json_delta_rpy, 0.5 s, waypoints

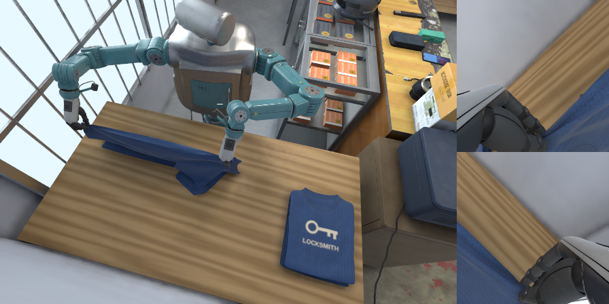R 442 -491 208, -11 2 -99, 98 -15 -11, 0, tips 14 36 126, 22 52 126, 3 51 126. L 535 109 207, -11 2 -99, -98 14 11, 0, tips 14 -36 126, 21 -51 126, 4 -50 126. Base. Camera 970 125 1045, -49 -1 -87, -9 99 4

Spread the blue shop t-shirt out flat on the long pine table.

{"right": {"position": {"x": -51.8, "y": 6.5, "z": 28.9}, "rotation": {"roll": 0.3, "pitch": 2.5, "yaw": 0.0}, "thumb": {"thumb_x": 6.2, "thumb_y": 44.0, "thumb_z": -24.0}, "index": {"index_x": -3.3, "index_y": -26.9, "index_z": -15.0}, "middle": {"middle_x": 3.1, "middle_y": -15.8, "middle_z": -9.1}}, "left": {"position": {"x": -50.2, "y": 7.4, "z": 30.1}, "rotation": {"roll": 0.0, "pitch": 2.2, "yaw": 0.1}, "thumb": {"thumb_x": 5.9, "thumb_y": -44.8, "thumb_z": -24.1}, "index": {"index_x": -3.1, "index_y": 29.0, "index_z": -15.8}, "middle": {"middle_x": 1.0, "middle_y": 14.5, "middle_z": -8.3}}}
